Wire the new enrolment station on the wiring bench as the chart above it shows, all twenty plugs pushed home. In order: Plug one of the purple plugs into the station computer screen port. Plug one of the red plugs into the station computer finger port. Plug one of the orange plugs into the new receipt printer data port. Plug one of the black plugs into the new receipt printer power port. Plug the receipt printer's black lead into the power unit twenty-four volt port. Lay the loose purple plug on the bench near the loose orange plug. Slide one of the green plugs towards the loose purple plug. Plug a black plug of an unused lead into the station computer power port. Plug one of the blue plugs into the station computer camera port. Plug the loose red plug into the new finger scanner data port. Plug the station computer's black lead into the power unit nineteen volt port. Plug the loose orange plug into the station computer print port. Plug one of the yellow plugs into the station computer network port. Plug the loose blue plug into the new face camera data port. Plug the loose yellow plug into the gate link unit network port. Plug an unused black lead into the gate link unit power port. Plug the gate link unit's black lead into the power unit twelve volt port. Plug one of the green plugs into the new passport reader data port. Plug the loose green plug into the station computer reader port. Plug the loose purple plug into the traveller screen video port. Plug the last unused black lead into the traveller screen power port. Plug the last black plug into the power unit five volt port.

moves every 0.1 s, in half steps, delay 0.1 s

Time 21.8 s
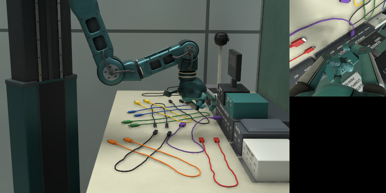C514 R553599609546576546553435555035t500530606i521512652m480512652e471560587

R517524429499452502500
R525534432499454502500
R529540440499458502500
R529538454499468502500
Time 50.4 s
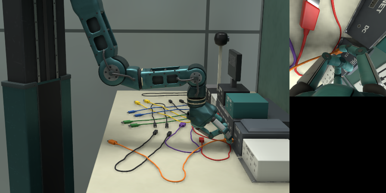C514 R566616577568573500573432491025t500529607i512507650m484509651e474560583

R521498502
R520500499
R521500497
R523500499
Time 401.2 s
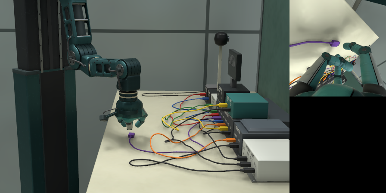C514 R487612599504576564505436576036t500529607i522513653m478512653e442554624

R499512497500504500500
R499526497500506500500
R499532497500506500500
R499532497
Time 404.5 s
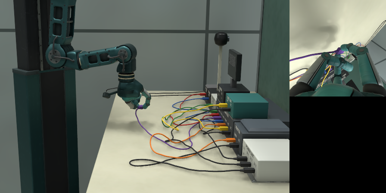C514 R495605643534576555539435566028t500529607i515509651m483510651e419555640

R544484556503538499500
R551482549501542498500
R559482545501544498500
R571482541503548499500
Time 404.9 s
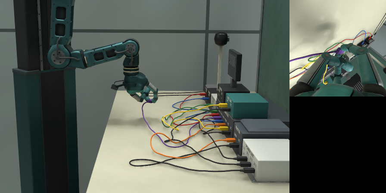C514 R505602654548576543555435552028t500529607i515509651m483510651e420555637

R581484538503550499500
R596484536501552498500
R608480533501554498500
R618474522501550498500
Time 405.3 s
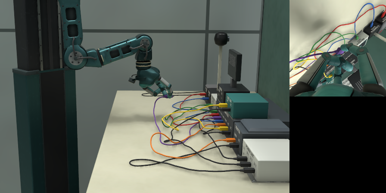C514 R523599661561575524569434529028t500529607i515509651m483510651e434556637

R617468512501544498500
R608464501501536498500
R594460496500530500500
R579462491500522500500
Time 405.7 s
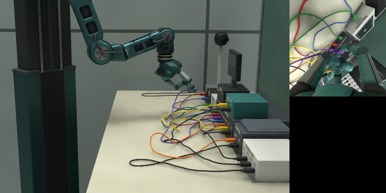C514 R546592663566575505574434507028t500529607i515509651m483510652e456552643

R563468490500514500500
R546476490501508498500
R533482491501506498500
R516490494
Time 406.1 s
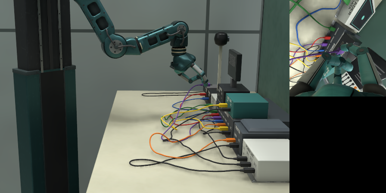C514 R558586661567575499575433500028t500529607i515509651m483510652e470546646

hold
hold
hold
hold
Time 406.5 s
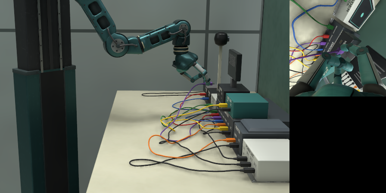C514 R559585661567575499575433499028t500529607i515509651m483510652e471545646

hold
hold
hold
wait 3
R504520501499502502500
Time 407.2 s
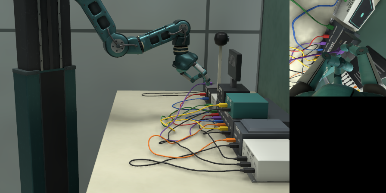C514 R559585661567575499575433499028t500529607i515509651m483510652e471546646

R506538502498504503500
R509548501499504504500
R512544501499502504500
R514532500
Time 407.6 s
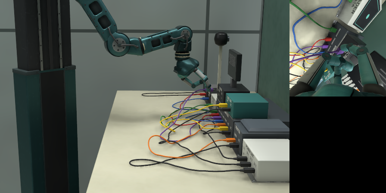C514 R561593661565576497576435498028t500529607i515509651m483510652e472545647

R516516501
R510506500
hold
hold
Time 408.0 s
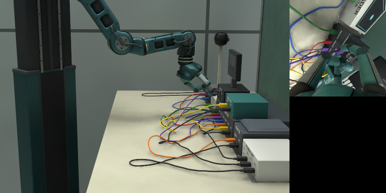C514 R563596661564577496577436498028t500529607i515509651m483510652e475543647

hold
hold
hold
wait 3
Ri492495500m507496501
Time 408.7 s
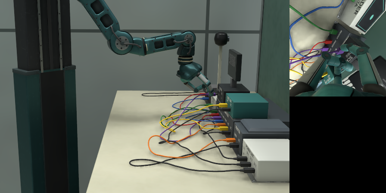C514 R563596661564577496577436498028t500529607i515509651m483510652e475543647

Ri487492494m513492495
Rm514492493
Ri488493493m515491492
hold
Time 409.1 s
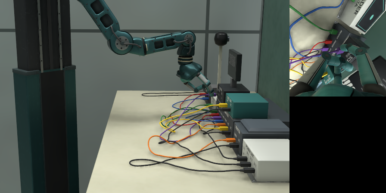C514 R563596661564577496577436498028t500529607i514508652m482510654e475543647

Rm514491493
hold
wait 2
R503500502497504501500
R508500503494508501500
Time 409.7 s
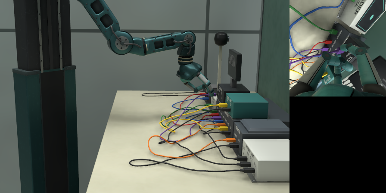C514 R563596661564577496577436498028t500529607i514508652m482510654e475543647

R512500503
R513500502
R516500498
R520498499
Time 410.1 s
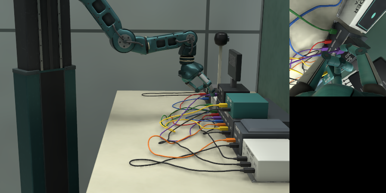C514 R565597661563577492577436497027t500529607i514508652m482510654e478541649

R523500501
R528500502
R530500501
R526502498
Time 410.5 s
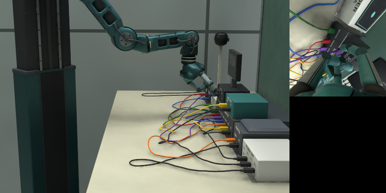C514 R567596661564577492577436497027t500529607i513508651m482510654e480540649

R516500498
hold
hold
hold
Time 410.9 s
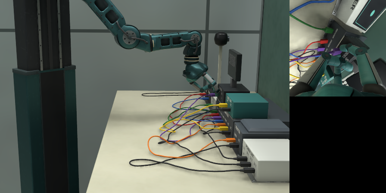C514 R569596661563577492577436497027t500529607i513508651m482511654e482538649

R504500501
R500500500
R500500500
R500500500
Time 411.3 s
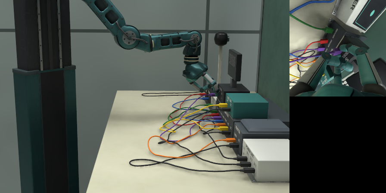C514 R569596661564577492577436497027t500529607i513508651m482511654e482538649

hold
hold
Ri508505499m497502500
Ri507504499m496503500
Ri507504499m495503500
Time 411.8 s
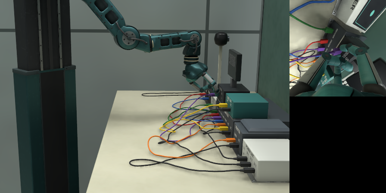C514 R569596661564577492577436497028t500529607i514508651m481511654e482539649

Ri505503500m495503500
Ri500500501m499500501
Ri498499502m502499501
Ri495497502m505497501
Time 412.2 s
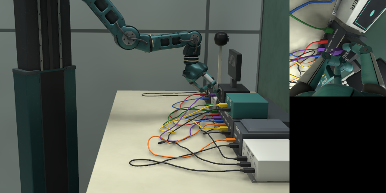C514 R569596661564577492577436497036t500529607i520512650m477513654e482539649

Rm507496501
Ri499499500m504498500
Rm503498498
Ri502501499m501499497
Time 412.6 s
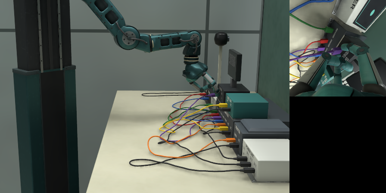C514 R569596661564577492577436497031t500529607i517510652m481511655e482539649

Rm498501498
Rm497501498
hold
R499500502
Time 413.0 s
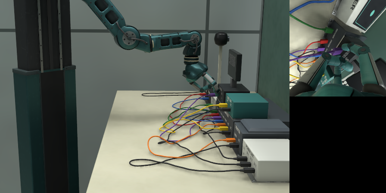C514 R569597661564577492577436497033t500529607i518511651m479512653e482539649

R499500502m500500501
Rm501499502
hold
hold
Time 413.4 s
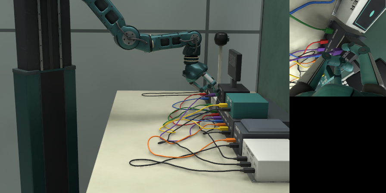C514 R569596661564577492577436497034t500529607i518511651m478512654e482539649

R493498495505496503500m503498500
R486496493510492507500m504498499
R476498493508490510500m505497498
R468502493503490509500m503498499
